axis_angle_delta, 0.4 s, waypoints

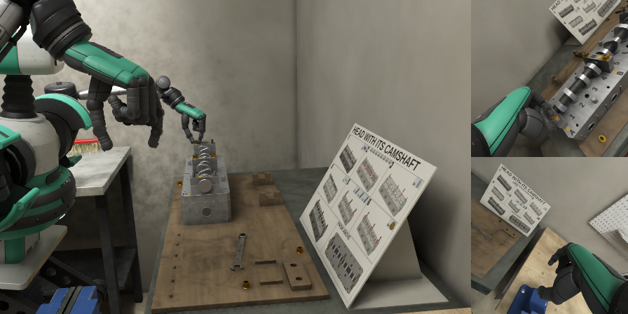R 348 -346 1216, 0 0 -100, 100 1 0, 30, tips 15 16 125, 15 78 126, 6 44 74, -10 40 66, -22 39 59. L 402 563 1010, 5 -2 -100, -96 29 -6, 2, tips 15 -34 123, 16 -57 125, 6 -44 63, -10 -41 57, -21 -41 51. Base. Camera 461 -945 1341, 5 97 -26, 100 -6 -5

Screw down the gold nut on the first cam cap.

right position: 0.0 0.0 0.0; gripper: 3.0; thumb: 0.0 0.0 0.0; middle: 0.0 0.0 0.0; ring: 0.0 0.0 0.0; little: 0.0 0.0 0.0
left position: 0.0 -0.1 0.0; rotation: 0.00 0.00 -1.00 53.0; gripper: 0.0; thumb: 0.1 -0.9 -0.3; index: 0.2 1.1 -0.4; middle: 0.0 -0.1 -0.1; ring: 0.0 -0.3 -0.2; little: 0.0 0.0 0.0
base: 0.0 0.0 0.0
